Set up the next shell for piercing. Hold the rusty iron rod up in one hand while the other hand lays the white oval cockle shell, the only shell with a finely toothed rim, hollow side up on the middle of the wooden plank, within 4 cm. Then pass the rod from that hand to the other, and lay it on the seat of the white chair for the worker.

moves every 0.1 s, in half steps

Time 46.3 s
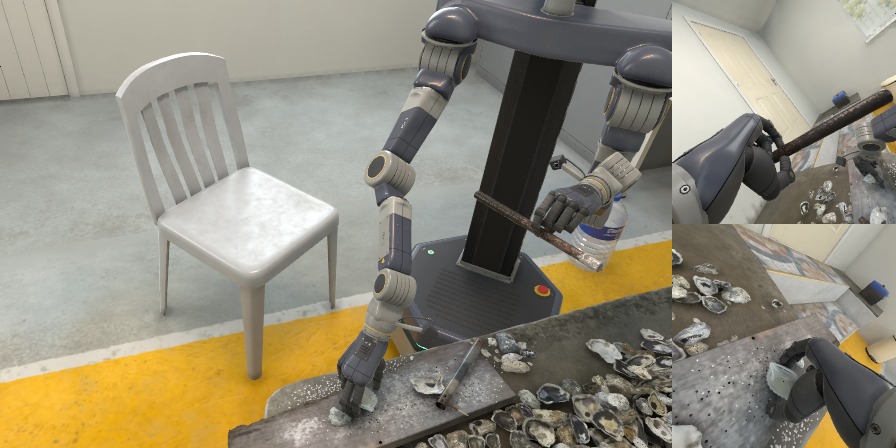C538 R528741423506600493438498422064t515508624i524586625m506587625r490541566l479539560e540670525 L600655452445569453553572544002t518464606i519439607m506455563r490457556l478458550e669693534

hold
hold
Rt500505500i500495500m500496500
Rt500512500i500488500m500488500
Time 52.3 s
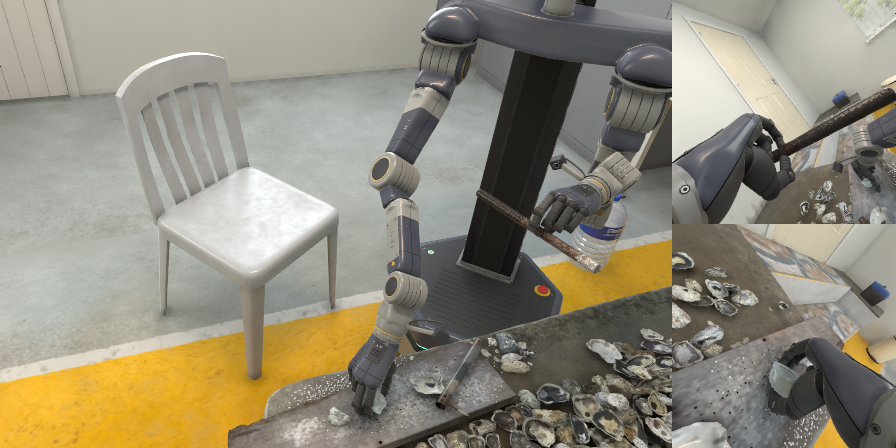C538 R533741422506600493438498422049t515515625i524579625m506579625r490540566l479539559e542670523 L600655452445569453553572544002t519464605i520439607m506455563r490457556l478458550e669693534

hold
Rt500497500i500503500m500503500
hold
Rm500502500
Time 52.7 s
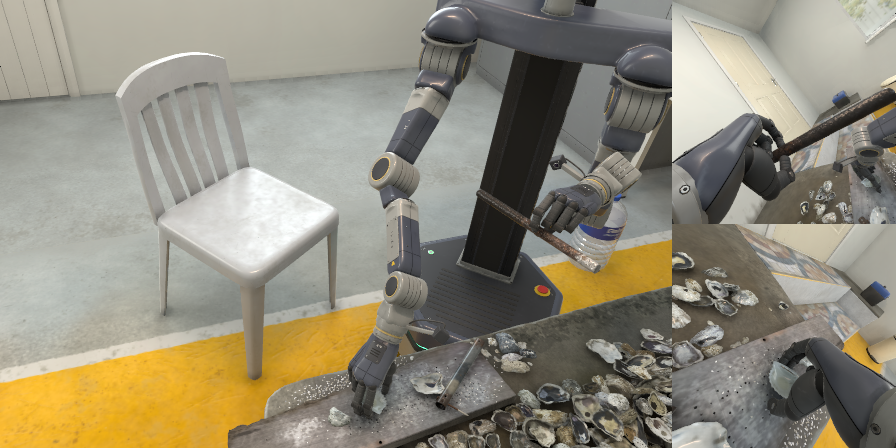C538 R533741422506600493438498422054t515513625i524582625m506582625r490540566l479539559e542670523 L600655452445569453553572544002t519464605i520439607m506455563r490457556l478458550e669693534

hold
Rt500495500i500504500m500504500
hold
hold
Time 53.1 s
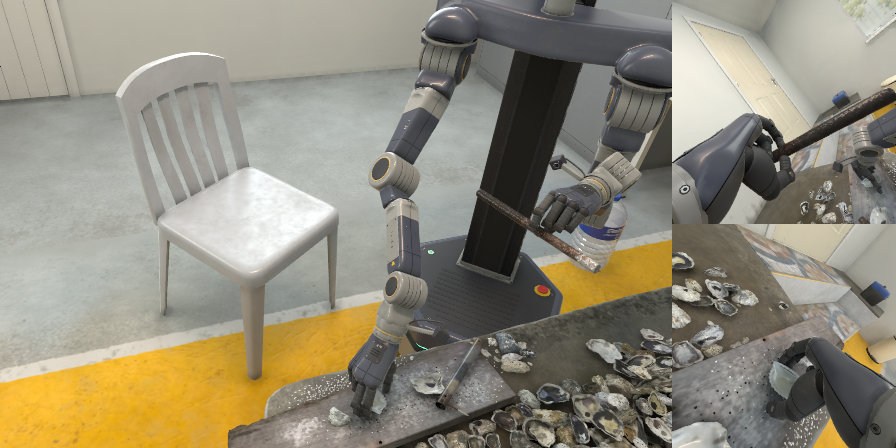C538 R533741422506600493438498422062t515508625i524585625m506585625r490540566l479539559e542670523 L600655452445569453553572544002t519464605i520439607m506455563r490457556l478458550e669693534

hold
R500494502
R500484502
R502472502
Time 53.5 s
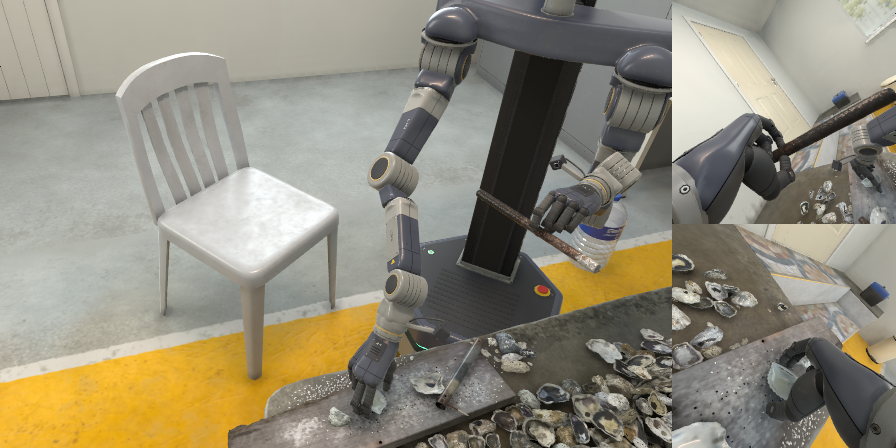C538 R533739422506600493438498421063t515508625i524586625m506586625r490540566l479539559e542671524 L600655452445569453553572544002t519464605i520439607m506455563r490457556l478458550e669693534

R502458502
R500452502
R500456500
R500466500 Lt504479486
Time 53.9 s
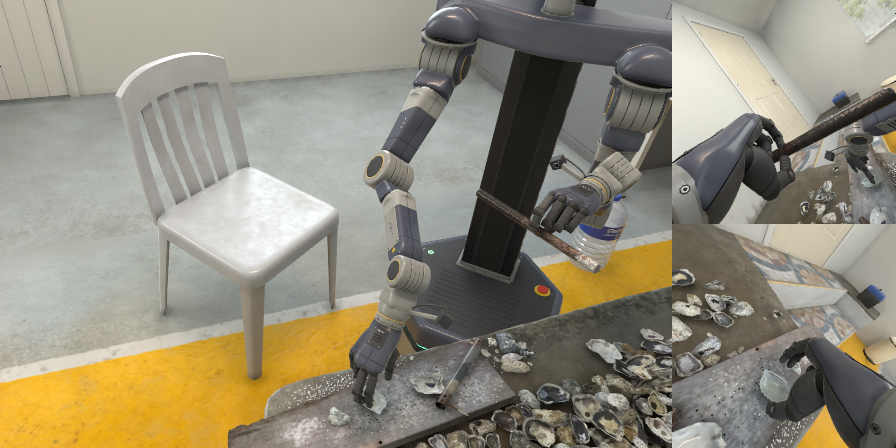C538 R533729422506600492438498422063t515508625i524586625m506586625r490540566l479539559e540671525 L600655452445569453553572544002t519464605i520439607m506455563r490457556l478458550e669693534

R502482500
hold
hold
R498486514500504498500t500504500i500495500m500495500e488500508 L489510502500502500500
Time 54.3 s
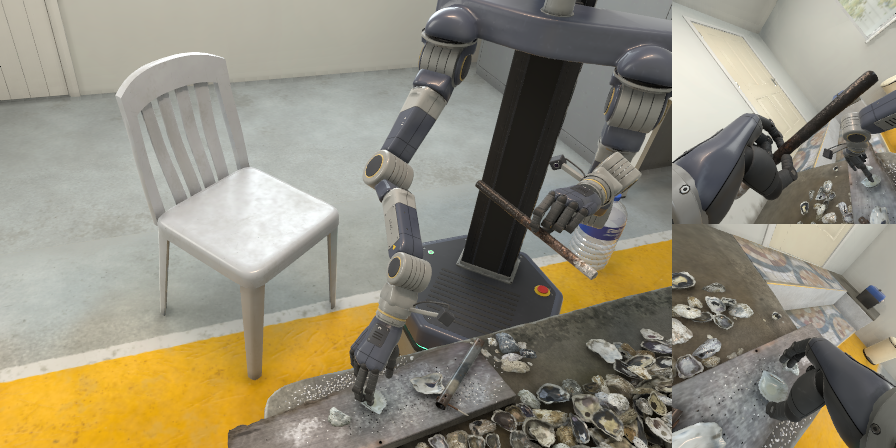C538 R533728422506600493438498422063t515508625i524585625m506585625r490540566l479539559e539670525 L600655452445569453553572544001t522464605i520439607m506455563r490457556l478458550e669693534

R495472526501508496500 L475526504500504500500
R493460541501512494500t500504500i500495500m500495500 L459544505500506500500
R493452552501516492500t500503500i500497500m500496500 L448554505500508502500t500480487
R495446562499518492500t500504500 L442564506498508502500
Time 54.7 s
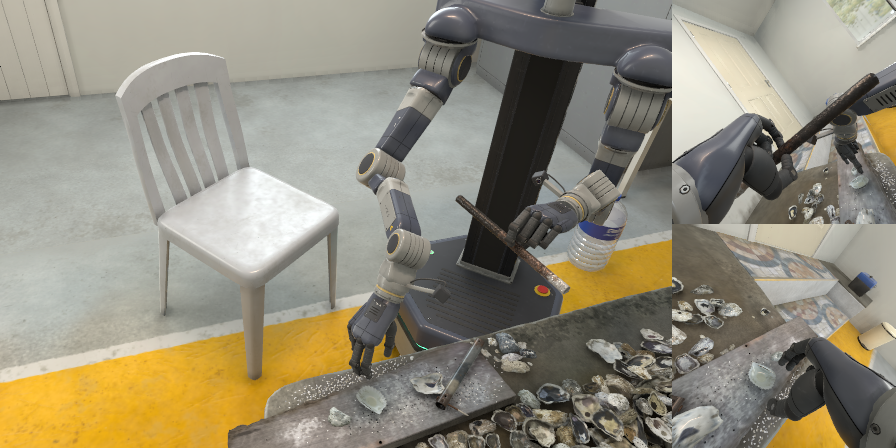C538 R532719432510599492430502429052t515513625i524579625m506579625r490540566l479539560e536674532 L590666453442569456555573542002t522464605i520439607m506455563r490457556l478458550e671692537

R500444569499518492500t500502500i500498500 L438568507498508502500
R505444574501516492500t501511499i499493500m500494499r500501498l500500498 L435568511500508502500
R508446577502516490500t500502500i500498500m500499500r499500500l499500500e496520542 L435566513500508502500
R514448580502516490500t500499500i500502500m500502500r500500501l500500501 L436566515498508502500
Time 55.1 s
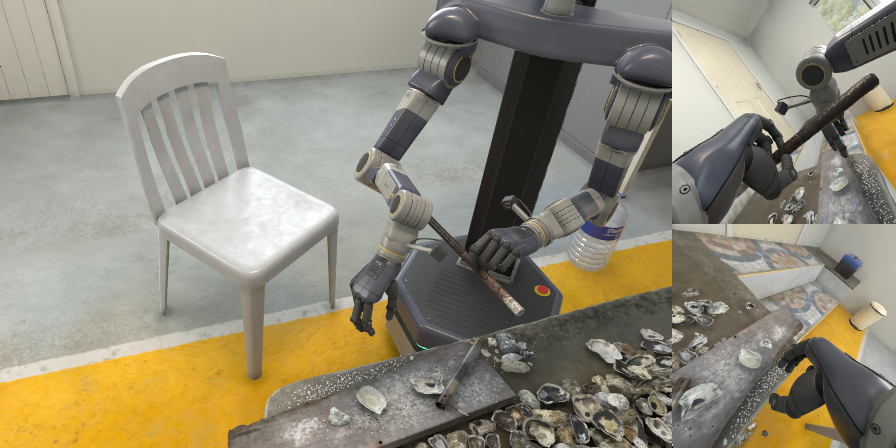C538 R533707448516598489422506438042t515519625i524575626m506576625r490540565l478539559e535679543 L575682455439568460556573538002t522464605i520439607m506455563r490457556l478458550e673692536

R520450583501514492500r500500501 L436564517498508502500
R524452584499514492500i500502500 L436562517500506502500
R525454584499514492500 L438560517500506500500
R528460582501512492500 L443556520498506500500
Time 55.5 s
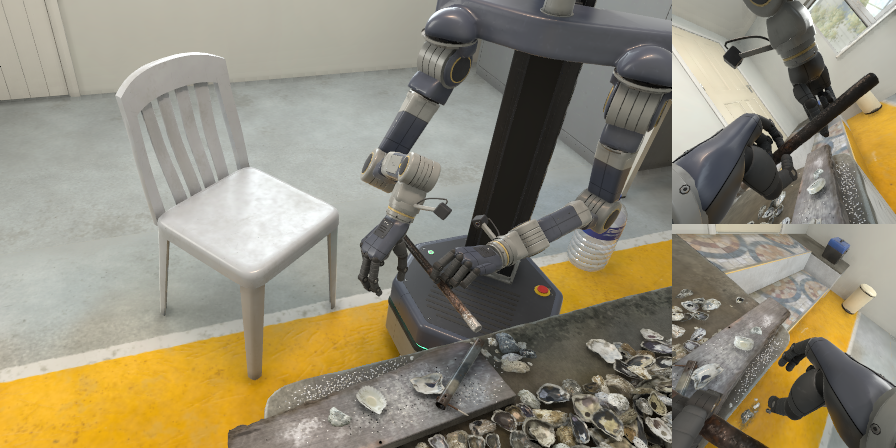C538 R538696466520597486416510447048t515516625i524578626m506579625r490540566l479539560e539685552 L560697459436567462558574534002t522464605i520439607m506455563r490457556l478458550e671693531

R527466574501510492500e517514530 L450548519498504502500
R524472559501506494500 L461536513500502502500
R519480542501504496500 L472524509
R512490523 L487512506
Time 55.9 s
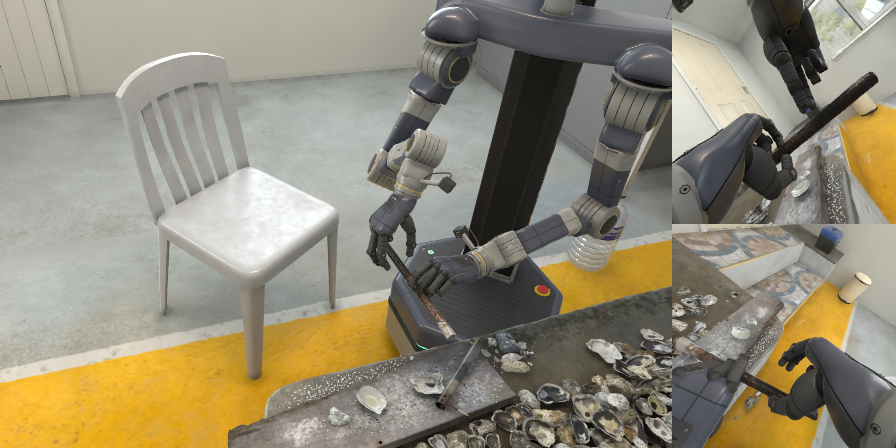C538 R543691477523596485414513451048t515516625i524578626m506579625r490540566l479539560e543688558 L552705461435567463558575533002t522464605i520439607m506455563r490457556l478458550e669694526

hold
R502500502 L504496501
hold
hold
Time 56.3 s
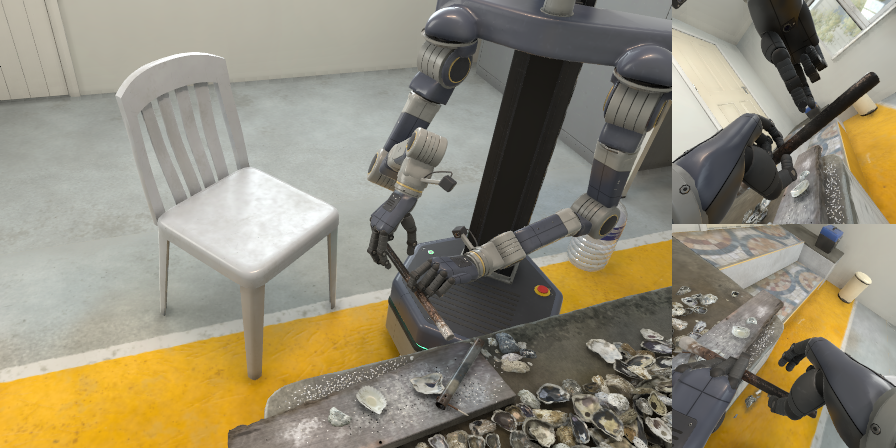C538 R543691478524596485414514451048t515516625i524578626m506579625r490540566l479539560e544688558 L552705461435567463558575533002t522464605i520439607m506455563r490457556l478458550e668694526

R507506495504502503500
R514514490506504503500
R516520489508506503500
R517524487507506505500
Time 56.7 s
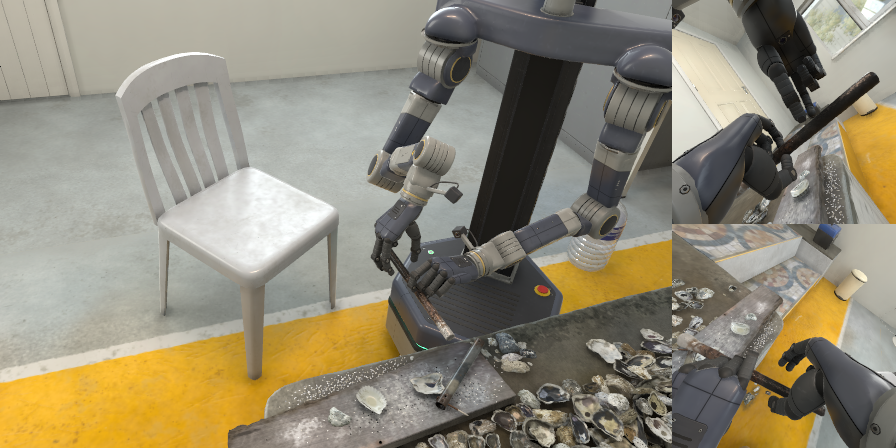C538 R546695476521597489412514455048t515516625i524578626m506579625r490540566l479539560e543687556 L552705461435567463558575533002t522464605i520439607m506455563r490457556l478458550e668694526

R516528489506504503500
R514530492 Lt499480487
R511530496500502500500
R506526499
